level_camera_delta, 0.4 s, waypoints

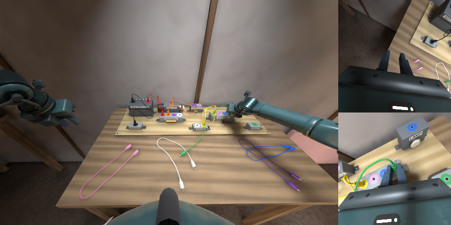R 394 432 560, 18 70 70, 97 1 -25, 14. L -382 301 322, -11 90 41, 97 0 26, 26. Base. Head 0 38. Camera 511, 0 62 79, 100 0 0

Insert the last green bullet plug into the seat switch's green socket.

R500498498500500500514 L500501500 B500500500 E503499
